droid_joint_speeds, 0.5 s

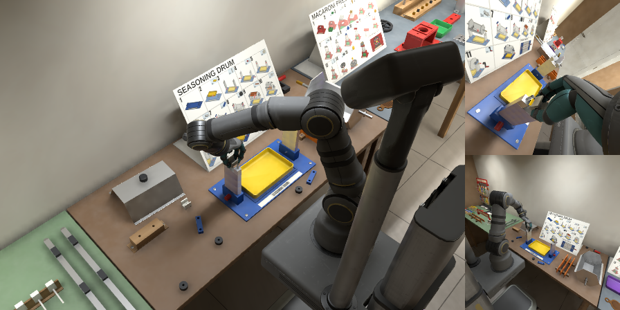R joints -16 15 14 106 -35 87 132, 396 73 175, -5 -4 -100, -3 -100 4, 18, tips 12 24 104, 20 54 106, 6 54 106. Torso joints 519. Base. Camera -234 685 1116, 50 -48 -72, -70 -71 -1

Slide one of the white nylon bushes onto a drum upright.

[-0.04, 0.08, -0.01, -0.02, -0.04, 0.04, 0.05, 0.97, 0.003, 0.001, 0.002, 0.000, 0.000, 0.000, 0.000, -0.002, -0.001, 0.000, 0.000, 0.000, 0.000]
